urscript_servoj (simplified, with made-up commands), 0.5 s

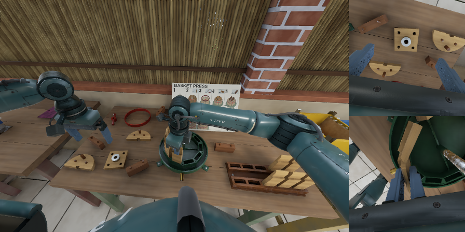R joints 77 13 -83 99 -102 95 14, 391 20 160, -1 0 -100, 95 -32 -1, 11. L joints 114 77 -110 123 96 -90 45, 359 329 235, 0 0 -100, 0 100 0, 110. Torso joints 436. Base. Camera 114 8 574, 76 7 -64, 9 -100 0
right: servoj([1.3364, 0.2203, -1.4546, 1.7323, -1.7773, 1.6651, 0.2394])
right: rq_move(229)
left: servoj([1.9901, 1.3468, -1.9191, 2.1483, 1.6805, -1.5726, 0.7856])
left: rq_move(0)
set_torso([0.436])
set_base([0.000, 0.000, 0.0000])

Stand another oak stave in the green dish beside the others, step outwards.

right: servoj([1.3531, 0.2142, -1.4418, 1.7271, -1.7550, 1.6851, 0.2402])
right: rq_move(204)
